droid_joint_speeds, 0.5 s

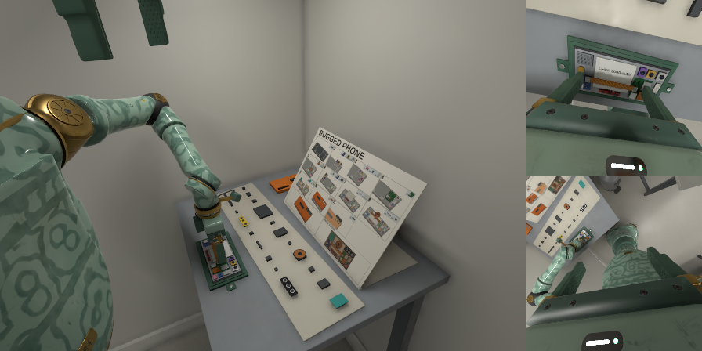R joints 148 -3 -95 63 -89 136 -159, 344 54 598, 0 0 -100, 0 -100 0, 110. L joints 42 81 -79 127 -145 74 59, 266 357 44, -1 -1 -100, 44 -90 0, 103. Torso joints 377. Base. Camera 479 -217 603, -9 86 -50, 100 5 -8

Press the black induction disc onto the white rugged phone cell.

[0.00, 0.00, 0.00, 0.00, 0.00, 0.00, 0.00, 0.00, 0.28, -0.30, 0.17, -0.34, 0.18, 0.38, -0.34, 0.06, 0.000, 0.000, 0.000, 0.000]
